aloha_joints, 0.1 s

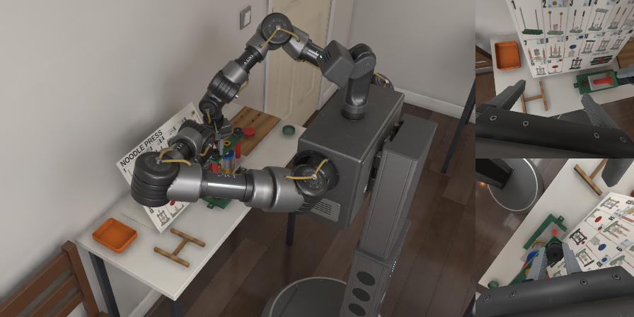R joints 122 -13 -124 89 -48 31 -130, 488 53 236, 0 0 -100, 58 81 0, 30. L joints 115 46 -111 136 -64 -16 -25, 485 234 252, 45 -19 -87, -39 -92 0, 110. Torso joints 744. Base. Camera -260 1092 1322, 40 -64 -66, -85 -53 -1
[2.009, 0.803, -1.937, 2.379, -1.113, -0.286, -0.436, 1.00, 2.125, -0.220, -2.167, 1.558, -0.843, 0.549, -2.273, 0.27, 0.744, 0.000, 0.000, 0.000]

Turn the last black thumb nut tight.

[2.009, 0.803, -1.937, 2.379, -1.114, -0.286, -0.434, 1.00, 2.073, -0.194, -2.084, 1.541, -0.964, 0.509, -1.813, 0.16, 0.744, 0.000, 0.000, 0.000]
